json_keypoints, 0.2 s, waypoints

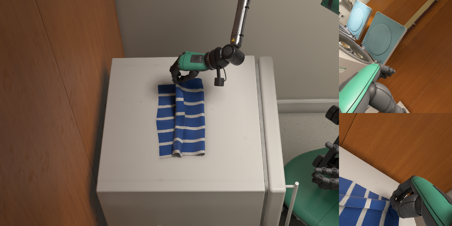R 442 -516 71, 23 -33 -92, 53 -75 40, 0, tips 15 48 121, 21 56 125, 5 54 124, -12 51 122, -27 53 109. L 450 53 232, 34 -94 2, -90 -34 -27, 96, tips 15 12 123, 21 -106 124, 4 -106 125, -13 -107 122, -28 -104 102. Camera 1227 397 1518, -37 -47 -80, -73 68 -6
{"right": {"points": [414.3, -476.5, 181.2, 436.9, -508.3, 67.3, 447.5, -523.3, 75.3], "thumb": [15.4, 48.1, 121.0], "index": [20.9, 55.7, 125.0], "middle": [4.5, 53.9, 124.2], "ring": [-12.4, 51.4, 121.8], "little": [-27.2, 53.3, 109.4]}, "left": {"points": [409.3, 165.9, 229.8, 398.1, 33.7, 216.9, 502.8, 72.7, 247.8], "thumb": [15.0, 11.9, 123.1], "index": [21.1, -105.6, 124.2], "middle": [4.0, -106.2, 125.3], "ring": [-12.6, -106.9, 121.5], "little": [-28.1, -104.4, 102.2]}}

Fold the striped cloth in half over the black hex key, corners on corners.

{"right": {"points": [413.3, -493.7, 149.2, 446.1, -530.2, 39.3, 457.6, -543.4, 48.9], "thumb": [17.2, 56.5, 117.3], "index": [20.0, 47.5, 121.4], "middle": [3.9, 52.0, 122.9], "ring": [-12.4, 51.3, 121.8], "little": [-27.0, 54.1, 109.4]}, "left": {"points": [409.1, 165.7, 230.1, 397.9, 33.5, 217.2, 502.7, 72.5, 248.1]}}
